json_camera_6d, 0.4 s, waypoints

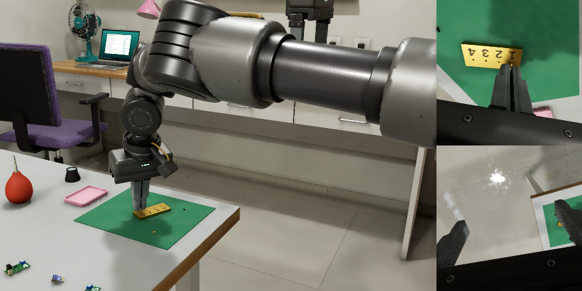R 168 -161 831, -1 95 32, -52 27 -81, 110. L -157 113 884, -12 85 51, -88 15 -46, 2. Camera 1223, 1 -95 -32
{"right": {"position": [0.168, -0.161, 0.831], "rotation": [0.851, 0.178, -0.494, -0.525, 0.271, -0.807], "gripper": 0.110}, "left": {"position": [-0.157, 0.113, 0.884], "rotation": [0.462, 0.507, -0.728, -0.878, 0.147, -0.455], "gripper": 0.002}}

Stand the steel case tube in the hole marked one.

{"right": {"position": [0.168, -0.161, 0.831], "rotation": [0.851, 0.178, -0.494, -0.525, 0.271, -0.807], "gripper": 0.110}, "left": {"position": [-0.157, 0.117, 0.886], "rotation": [0.462, 0.511, -0.725, -0.877, 0.143, -0.458], "gripper": 0.003}}
